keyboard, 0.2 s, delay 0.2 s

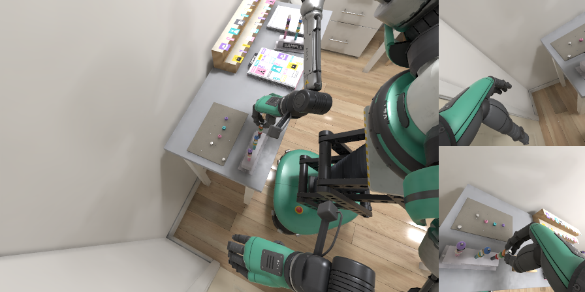R 87 575 323, 0 100 -1, -70 1 72, 6, tips 15 36 124, 24 58 126, 7 55 125, -10 43 56, -22 42 51. L 42 521 -38, 0 100 0, 98 0 -22, 96, tips 15 12 123, 21 -106 124, 4 -106 125, -13 -107 122, -28 -104 102. Base. Camera 1537, -9 92 39, 100 10 0

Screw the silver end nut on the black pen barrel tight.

R> d1 q24 z9 thumb 0 -3 0 index 0 4 0 middle 0 3 0
